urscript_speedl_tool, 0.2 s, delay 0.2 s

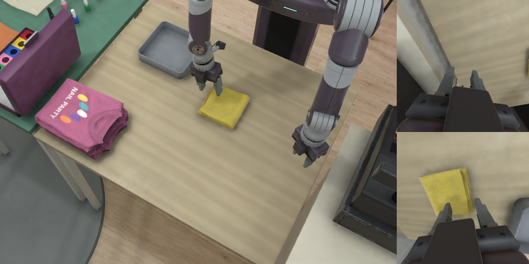R 40 1233 845, 18 98 -10, -86 21 47, 56. L 308 1155 547, 0 100 0, -51 0 86, 41. Base. Camera 1300, 0 88 48, 100 0 0

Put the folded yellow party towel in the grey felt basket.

speedl(in_tool([0.000, 0.011, 0.070, 0.00, 0.00, 0.00]), a=5) # right
rq_move(102) # right
speedl(in_tool([0.000, 0.000, 0.000, 0.00, 0.00, 0.00]), a=5) # left
rq_move(145) # left
set_base([0.000, 0.000, 0.00])
